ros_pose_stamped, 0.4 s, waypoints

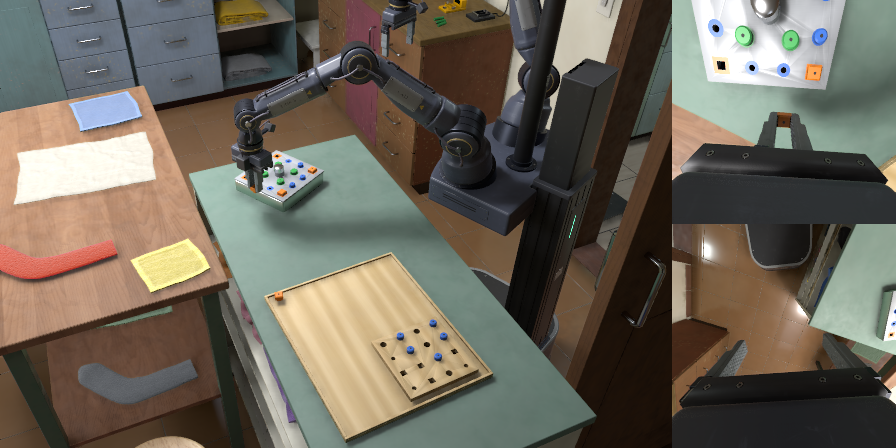R 446 -1 309, 0 0 -100, 0 100 0, 110. L 464 598 93, 0 -1 -100, -100 -8 0, 19. Base. Camera -691 1522 1157, 52 -57 -64, -74 -67 -1
right_pose: {position: {x: 0.4456, y: -0.0009, z: 0.3090}, orientation: {x: 0.000, y: -1.000, z: 0.001, w: 0.001}}
right_gripper: {position: 0.1100}
left_pose: {position: {x: 0.4642, y: 0.5983, z: 0.0930}, orientation: {x: 0.735, y: -0.678, z: 0.001, w: 0.003}}
left_gripper: {position: 0.0187}
base: {forward: 0.0000, left: 0.0000, turn_left: 0.000}

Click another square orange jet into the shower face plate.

right_pose: {position: {x: 0.4458, y: -0.0012, z: 0.3088}, orientation: {x: 0.000, y: -1.000, z: 0.001, w: 0.001}}
left_pose: {position: {x: 0.5485, y: 0.5548, z: 0.0866}, orientation: {x: 0.741, y: -0.672, z: 0.000, w: -0.001}}
left_gripper: {position: 0.0003}
